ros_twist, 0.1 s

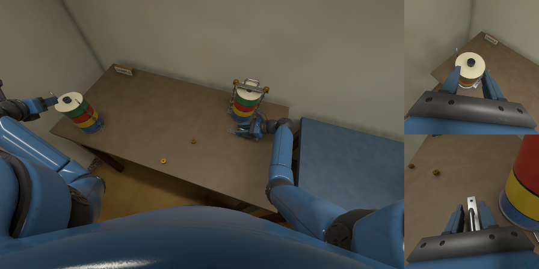R 574 -157 787, 21 80 -57, 97 -26 0, 36. L 483 645 1044, 77 21 -60, 26 -96 0, 50. Base. Camera 97 5 1537, 50 4 -87, 7 -100 0

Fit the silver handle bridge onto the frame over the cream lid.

right_twist: {linear: {x: 0.000, y: 0.000, z: 0.000}, angular: {x: 0.00, y: 0.00, z: 0.00}}
right_gripper: {position: 0.000}
left_twist: {linear: {x: 0.000, y: 0.000, z: 0.000}, angular: {x: 0.00, y: 0.00, z: 0.00}}
left_gripper: {position: 0.050}
cmd_vel: {linear: {x: 0.000, y: 0.000}, angular: {z: 0.00}}
